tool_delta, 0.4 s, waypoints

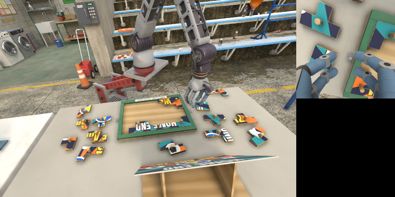R 209 457 543, 0 100 -1, -93 0 -37, 33, tips 19 -25 146, 18 25 146, -18 24 147, -18 -24 147. Base. Camera 1335, -5 61 79, 100 8 0

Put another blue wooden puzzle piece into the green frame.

R628420501501499519501t500500500i500501500m500500500r500500500 B500500500
